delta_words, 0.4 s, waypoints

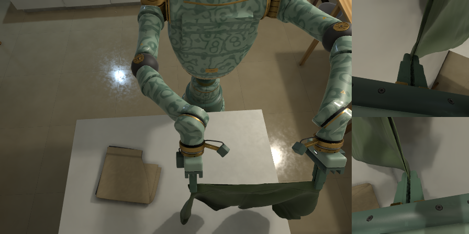R 21 715 128, 1 76 -64, 2 -64 -76, 3. L 379 715 135, 1 76 -65, -1 65 76, 3. Base. Camera 1246, -4 89 45, 100 4 0

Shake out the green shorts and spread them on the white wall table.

R up 1 tipaway 0 close 3 L up 1 tipaway 0 close 3
